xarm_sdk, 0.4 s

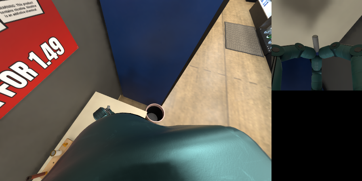R 403 102 90, 60 16 -78, 67 44 60, 4, tips 0 -11 137, 11 6 137, -6 3 136. Base. Camera 92 -25 856, 46 -19 -87, -38 -93 0
arm.set_servo_cartesian([403.4, 102.3, 90.0, 142.4, 9.1, 116.3])
arm.set_gripper_position(21)
arm.move_thumb(0.0, -11.0, 136.8)
arm.move_index(11.0, 6.3, 136.9)
arm.move_middle(-5.8, 3.4, 135.9)
base.move(0.0, 0.0, 0.0)

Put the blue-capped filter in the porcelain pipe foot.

arm.set_servo_cartesian([405.3, 80.7, 105.1, 144.0, 15.7, 119.7])
arm.set_gripper_position(0)
arm.move_thumb(0.0, -7.8, 134.5)
arm.move_index(5.1, 2.4, 132.7)
arm.move_middle(-4.9, 3.4, 135.0)
